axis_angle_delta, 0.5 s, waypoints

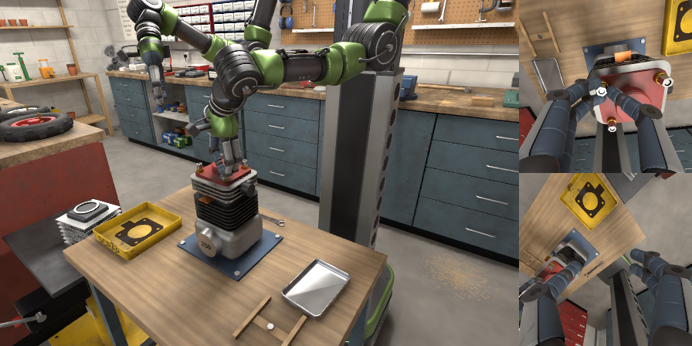R 535 -335 385, 0 0 -100, -59 -81 0, 70, tips 0 -45 145, 12 43 147, -12 43 146. L 583 -60 252, 3 -1 -100, -24 -97 0, 2, tips 0 9 145, 12 -14 148, -12 -6 146. Base. Camera 1027 395 549, -70 -56 -44, -61 79 -4

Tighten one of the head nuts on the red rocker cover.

right position: 0.1 0.0 0.0; rotation: -0.07 -0.06 1.00 0.5; gripper: 7.0; thumb: 0.0 0.0 0.0; index: 0.0 0.0 0.0; middle: 0.0 0.0 0.0
left position: 0.1 0.0 0.0; rotation: 0.01 0.01 1.00 5.5; gripper: 2.2; thumb: 0.0 0.9 0.0; index: 0.0 -0.6 -0.1; middle: 0.0 -1.6 0.1
base: 0.0 0.0 0.0
